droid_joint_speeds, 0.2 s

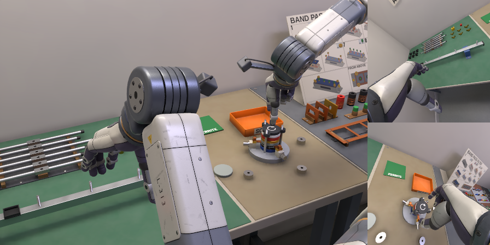R joints 116 17 -110 108 -95 98 -44, 501 -71 133, 0 1 -100, 64 -77 -1, 41, tips 15 9 124, 15 85 126, 6 44 74, -10 40 66, -21 39 60. L joints 22 78 18 115 80 -97 21, 438 445 242, 0 0 -100, -100 0 0, 96, tips 15 12 123, 21 -106 124, 4 -106 125, -13 -107 122, -28 -104 102. Torso joints 632. Base. Camera -7 771 665, 61 -62 -50, -72 -70 -1

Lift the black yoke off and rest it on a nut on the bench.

[-0.09, 0.07, -0.12, 0.04, -0.09, 0.00, 0.17, 0.57, 0.000, 0.000, 0.000, 0.000, 0.000, 0.000, 0.000, 0.000, 0.000, 0.000, 0.000, 0.000, 0.000, 0.000, 0.000, -0.01, -0.02, 0.03, 0.00, -0.01, -0.02, -0.01, 0.00, 0.000, 0.000, 0.000, 0.000, 0.000, 0.000, 0.000, 0.000, 0.000, 0.000, 0.000, 0.000, 0.000, 0.000, 0.000, 0.000, 0.000, 0.000, 0.00]
